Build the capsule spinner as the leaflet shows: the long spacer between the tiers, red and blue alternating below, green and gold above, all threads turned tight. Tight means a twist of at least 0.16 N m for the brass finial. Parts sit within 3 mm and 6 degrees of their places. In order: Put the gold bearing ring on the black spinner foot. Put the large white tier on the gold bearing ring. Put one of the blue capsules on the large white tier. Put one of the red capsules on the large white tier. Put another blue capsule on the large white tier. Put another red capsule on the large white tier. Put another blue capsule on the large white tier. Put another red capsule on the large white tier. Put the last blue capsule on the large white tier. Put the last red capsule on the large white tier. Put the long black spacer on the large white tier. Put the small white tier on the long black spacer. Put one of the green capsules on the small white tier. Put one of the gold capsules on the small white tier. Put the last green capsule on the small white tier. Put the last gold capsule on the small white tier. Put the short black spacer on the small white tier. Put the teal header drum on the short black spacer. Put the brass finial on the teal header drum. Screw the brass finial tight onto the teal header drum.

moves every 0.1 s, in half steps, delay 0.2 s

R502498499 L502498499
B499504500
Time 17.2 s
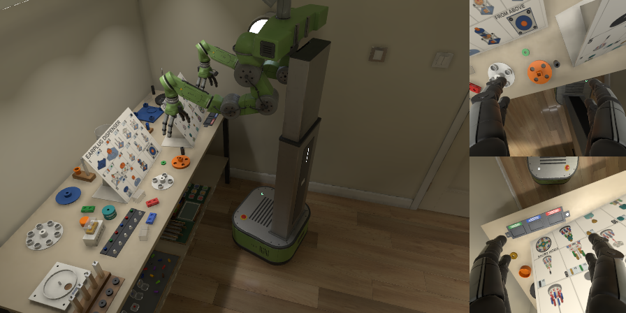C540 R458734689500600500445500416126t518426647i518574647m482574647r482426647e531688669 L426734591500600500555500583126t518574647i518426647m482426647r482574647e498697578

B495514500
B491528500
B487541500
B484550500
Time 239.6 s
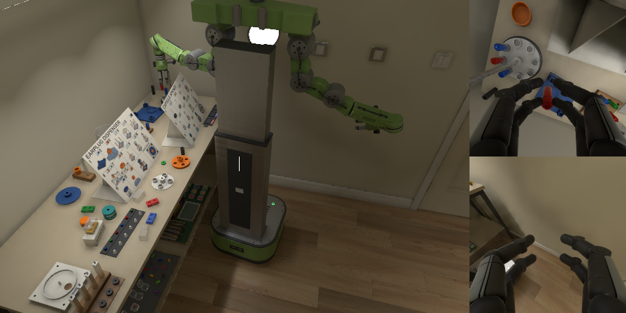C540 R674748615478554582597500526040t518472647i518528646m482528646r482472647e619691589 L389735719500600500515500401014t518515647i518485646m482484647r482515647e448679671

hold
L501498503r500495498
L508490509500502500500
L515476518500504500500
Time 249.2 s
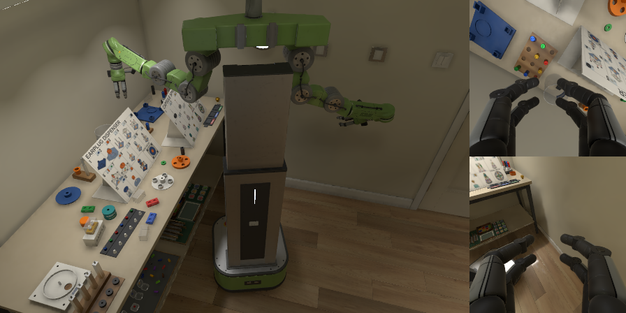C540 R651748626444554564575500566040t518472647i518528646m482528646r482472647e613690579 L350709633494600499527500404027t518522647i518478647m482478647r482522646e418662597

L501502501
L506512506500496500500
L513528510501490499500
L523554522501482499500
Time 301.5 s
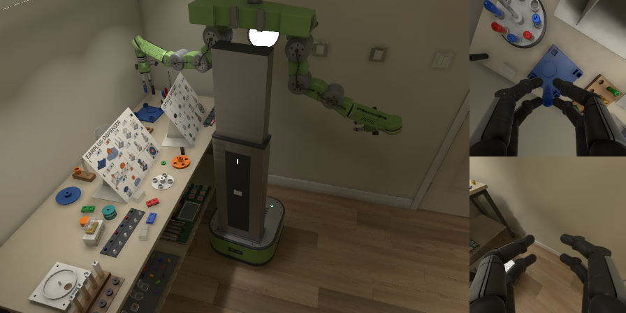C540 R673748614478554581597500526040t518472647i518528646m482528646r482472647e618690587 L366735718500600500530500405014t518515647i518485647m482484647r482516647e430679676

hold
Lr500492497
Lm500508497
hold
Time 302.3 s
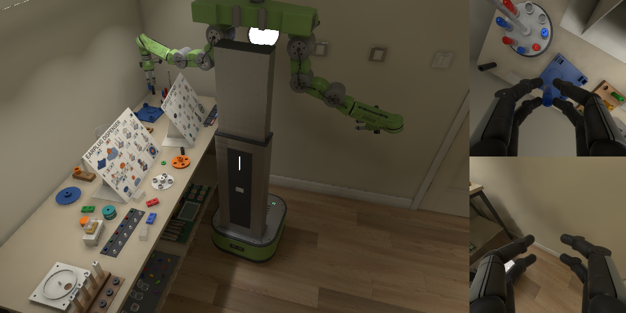C540 R675748615479554582597500525040t518472647i518528646m482528646r482472647e620690590 L368735721500600500529500404014t518515647i518485647m482484647r482516647e432679680

hold
hold
Lr500491497
hold
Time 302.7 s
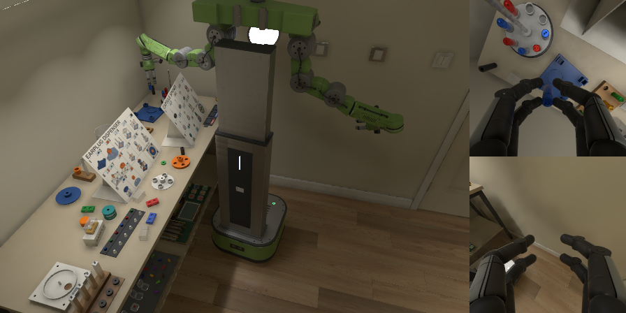C540 R675748615479554582597500525040t518472647i518528646m482528646r482472647e620690590 L368735721500600500529500404014t518515647i518485647m482484647r482516647e432679680

hold
L511494504500504500500
L525484508500508500500
L548470515500514500500
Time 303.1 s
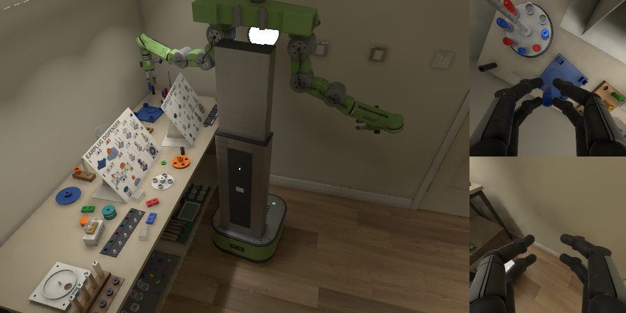C540 R675748615479554582597500525040t518472647i518528646m482528646r482472647e620690590 L369735722500600500528500404014t518515647i518485647m482484647r482516647e432679680

L572456524500522500500m500510496
L587450529500526500500
L593446531500528500500
L591450532499528498500
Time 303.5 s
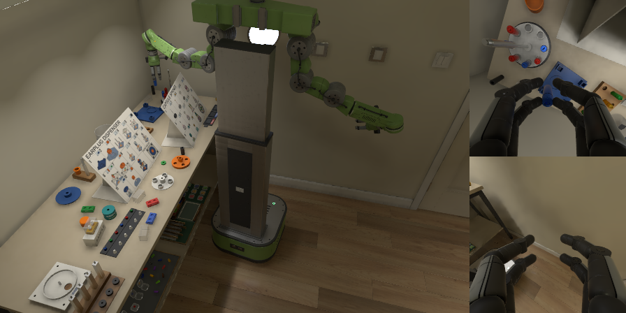C540 R674748615479554582597500525040t518472647i518528646m482528646r482472647e620690590 L382727726499600500515501401014t518515647i518485647m482484647r482516647e441681680

L586456535499528498500
L576482540499524498500
L562516549499520498500
L551548553499516498500
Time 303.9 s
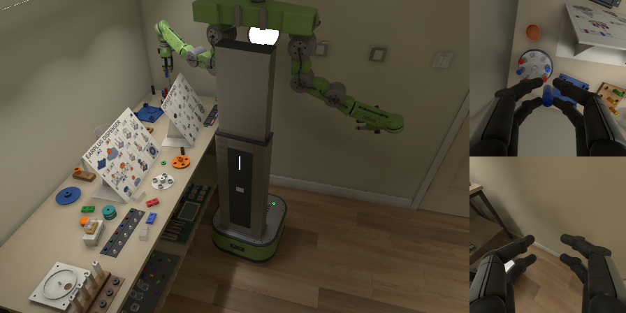C540 R675748615479554582597500525040t518472647i518528646m482528646r482472647e620690590 L400719734499600500496500400014t518515647i518485647m482485646r482516647e451679681

L542568555501512498500
L530584545502508499500
L519596527502504501500r500490496
L509604511
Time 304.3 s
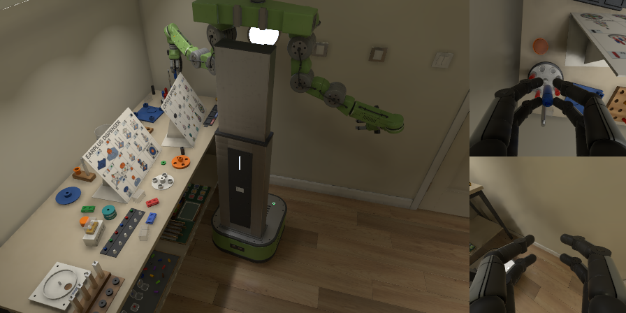C540 R675748615479554582597500525040t518472647i518528646m482528646r482472647e620690590 L409732745500600500487500401014t518515647i518485647m482485646r482516647e454684685

L505606504m500510497
L504592501
L502568501
L500542500
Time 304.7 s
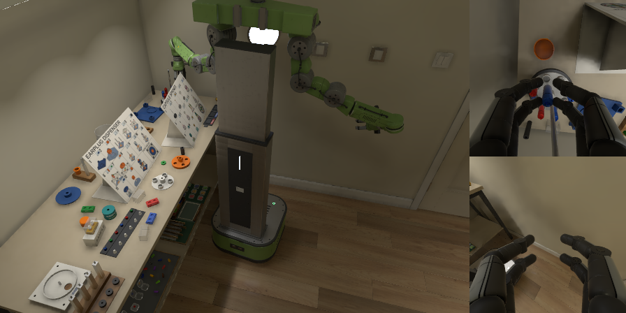C540 R675748615479554582597500525040t518472647i518528646m482528646r482472647e620690590 L410753747500600499486499401014t518515647i518485647m482484647r482515646e456692685

L499520498
hold
L499500498
hold
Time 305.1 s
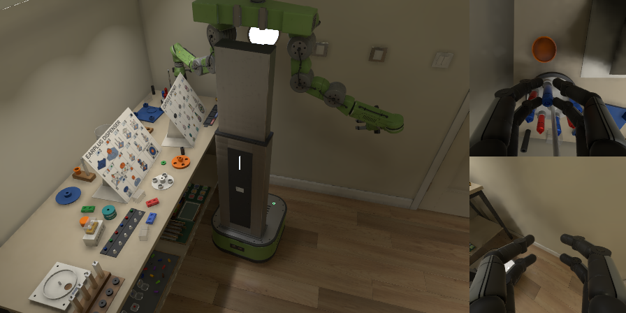C540 R675748615479554582597500525040t518472647i518528646m482528646r482472647e620690590 L411759747500600500486500401014t518515647i518485647m482484647r482515646e456694685

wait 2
L500502500
L499506502
L499510502m500511496r500490497
L498510501
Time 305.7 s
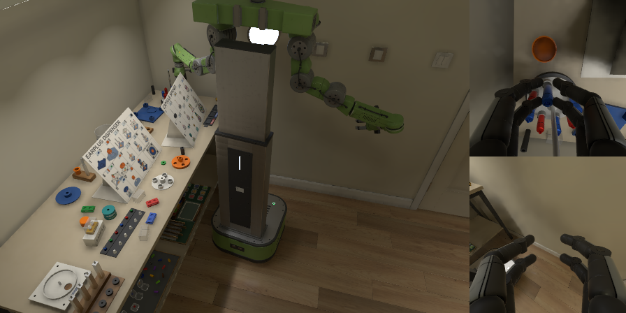C540 R675748615479554582597500525040t518472647i518528646m482528646r482472647e620690590 L411759747500600500486500401014t518515647i518485647m482484647r482515646e456694685

L499514498
L499518498t500497500i500503500m500506498r500494498
L501518498t500495500i500505500m500502499r500498499
L500516500t500495500i500505500m500501500r500499500
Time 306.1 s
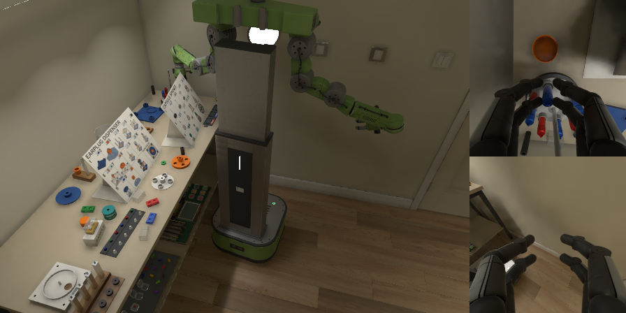C540 R675748615479554582597500525040t518472647i518528646m482528646r482472647e620690590 L410762748500600500486500401013t518515647i518485647m482485647r482516647e456695685

L500512500t500495500i500506500m500501500r500499500
L497508503500498500500t500495500i500506500
L496504513500496500500t500495500i500506500
L494500521500492500500t500499499i500503498m500505498r500495498
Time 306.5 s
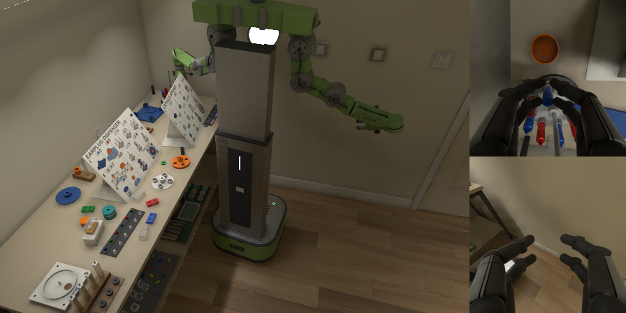C540 R675748615479554582597500525040t518472647i518528646m482528646r482472647e620690590 L410765748500600500486500401002t518509647i518491647m482483647r482517647e455695686

L490498526500492500500t500496497i500508495m500511496r500489496
L488500526500492500500
L490498520502494501500t500498499i500503498m500506498r500493498
L495498511502496501500i500502499r500494498
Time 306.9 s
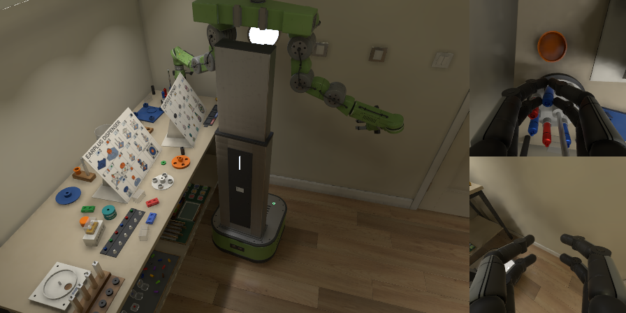C540 R675748615479554582597500525040t518472647i518528646m482528646r482472647e620690590 L409766752500600499491499400000t518507646i518494646m482485647r482516647e452691691

Lt500503500i500498500m500503499r500497499
Lt500510501i500490501m500498500r500502500
L499498498t500514501i500485501m500494500r500505500
Lt500512501m500494500r500505500
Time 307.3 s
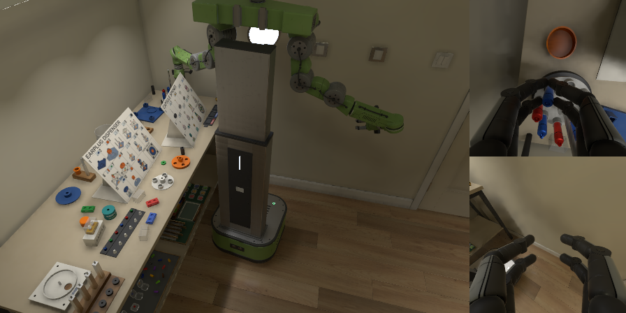C540 R675748615479554582597500525040t518472647i518528646m482528646r482472647e620690590 L408766755500600500494500400000t518508646i518493646m482484647r482517647e452690693

Lt500507500m500495500
hold
Lm500499500
hold
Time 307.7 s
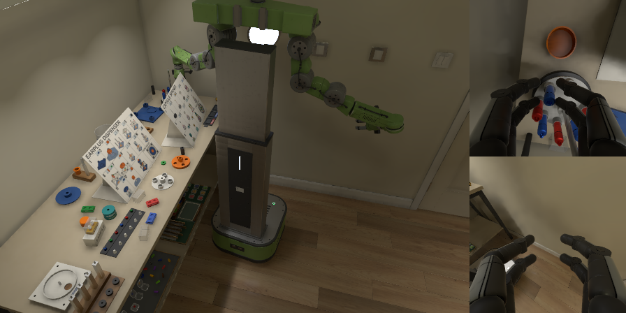C540 R675748615479554582597500525040t518472647i518528646m482528646r482472647e620690590 L408766755500600500494500400026t518522647i518479647m482478647r482522647e452690693

hold
L501490498
L501478498
L499458498
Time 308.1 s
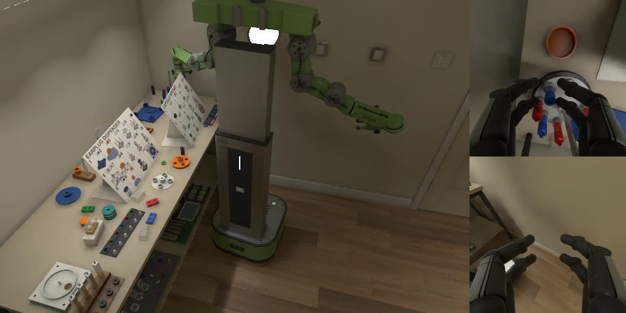C540 R675748615479554582597500525040t518472647i518528646m482528646r482472647e620690590 L408766755500600500494500400027t518522647i518478647m482478647r482522647e452690692

L499438496500498500500t500499500i500501500m500502500r500498500
L497420491500494500500m500501500r500499500
L495410482499490498500
L494404473499486498500
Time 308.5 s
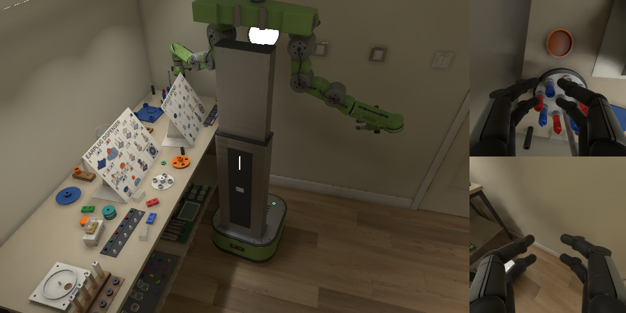C540 R675748615479554582597500525040t518472647i518528646m482528646r482472647e620690590 L408756754499600501495501400027t518522647i518479647m482478647r482521647e453688691

L491400468498482499500
L492400466498480499500
L490402465499478498500
L485410462499480498500
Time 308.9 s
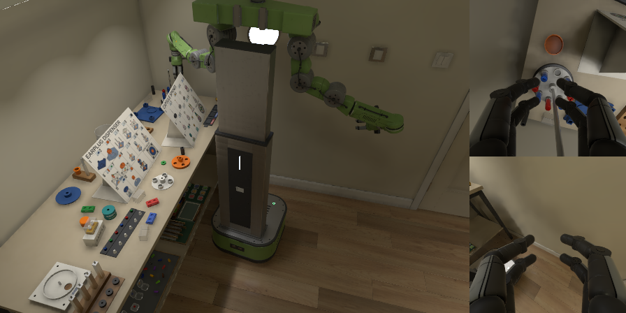C540 R675748615479554582597500525040t518472647i518528646m482528646r482472647e620690590 L406736749499600501505501400025t518521647i518479647m482479647r482521647e453682688

L473422458499480498500
L451448454498482499500
L430476447498482499500
L417494443499484498500
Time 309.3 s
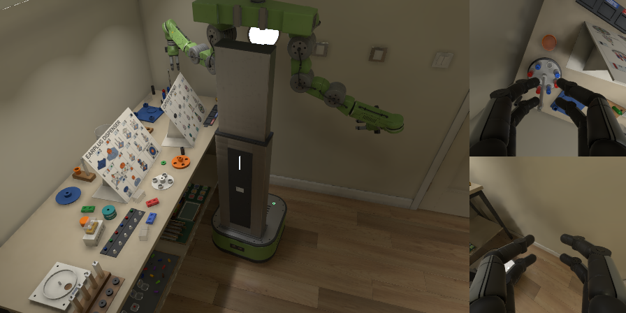C540 R675748615479554582597500525040t518472647i518528646m482528646r482472647e620690590 L403718742500600501520501402025t518521647i518479647m482479647r482521647e450674684

L417502443499484498500e457496485
Re500500500 L433502454500488500500e464502489
L455502469499492502500
L478498485
